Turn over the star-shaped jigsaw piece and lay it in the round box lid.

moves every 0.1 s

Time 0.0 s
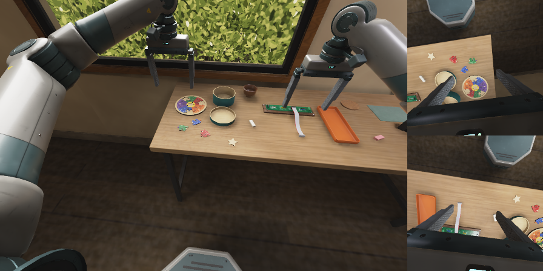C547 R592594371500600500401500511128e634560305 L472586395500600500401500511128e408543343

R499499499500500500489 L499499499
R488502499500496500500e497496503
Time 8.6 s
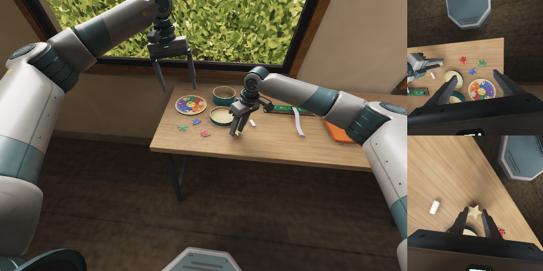C547 R537637380486599502420490441041e608570322 L478590393518598491402518502109e407545343

R494480500503500523500 L526512491488490479494
R494480501503500524500 L525511492488490479500
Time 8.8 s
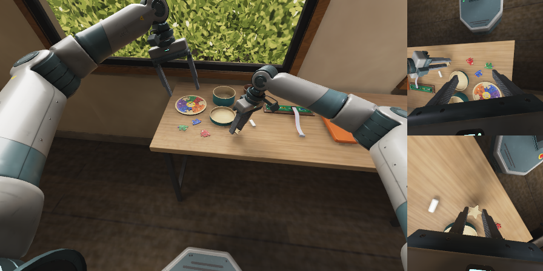C547 R536634380474597503421481441041e613571319 L482592392529595485404529495103e406549342

R494480500503500524500 L525511492488491479494
R494479501503500523500 L526509492488491479500
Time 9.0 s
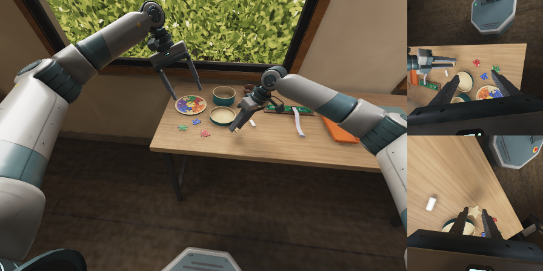C547 R535631380462592504424472441041e617574316 L486593391540590481408539488097e404553342

R494479501503500523500 L527509492488491480494
R494478501503500523500e518517481 L527508493488490480500
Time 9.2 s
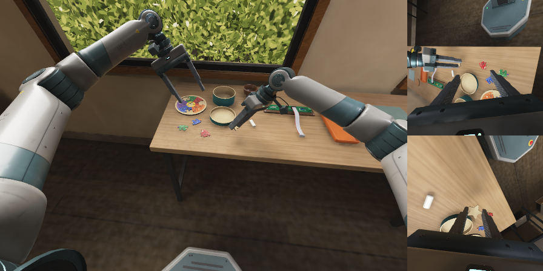C547 R534628381451587506428464440041e621576313 L490595390550583478414547481091e404558341

R495478501502500524500e516518481 L526508493488490480493
R495478501502500524500 L526507494489490479500
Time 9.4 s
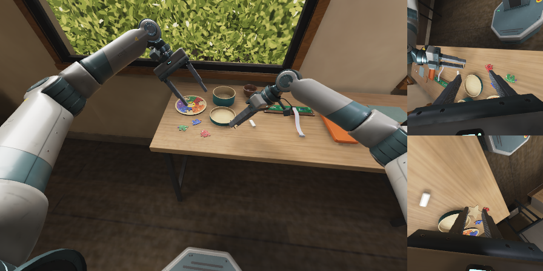C547 R533625381441580507434456440041e624579309 L494597389560576475420554474084e403564340

R495478502503500524500 L526506494489490479494
R496478502503501523500 L526505494488490479500
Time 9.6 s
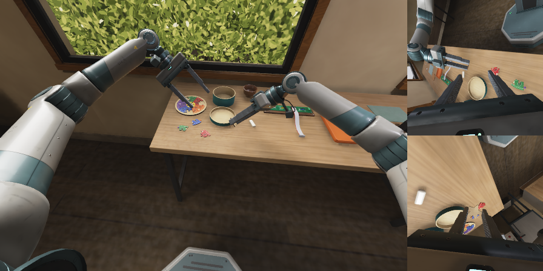C547 R532622381431572507440448439041e626582307 L498598389570567475429561466078e401569339

R496478502503501523500 L526504495488490479494
R496477502503501523500 L527503495488491479500
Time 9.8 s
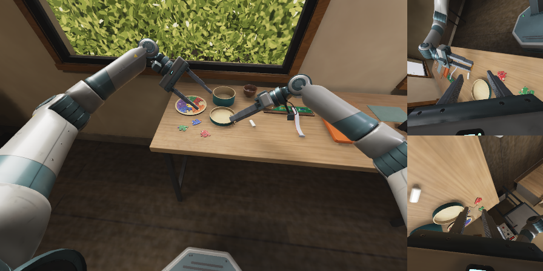C547 R532618382423563509446442439041e627586304 L502599388578557474438566458072e401575338

R496477502503500523500 L527503495488491479494
R497477503503500524500 L527502495488491479500
